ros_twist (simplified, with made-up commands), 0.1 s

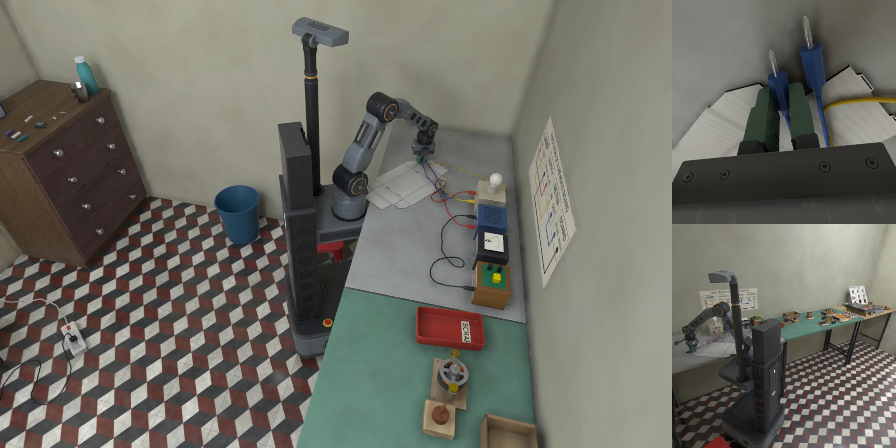R 457 191 22, 0 6 -100, 99 -16 -1, 14. Base. Camera -318 -1351 1195, 17 71 -69, 97 -22 1

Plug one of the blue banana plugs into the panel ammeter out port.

twist: {linear: {x: 0.012, y: -0.034, z: 0.181}, angular: {x: 0.00, y: 0.00, z: 0.00}}
gripper: {position: 0.000}
cmd_vel: {linear: {x: 0.000, y: 0.000}, angular: {z: 0.00}}
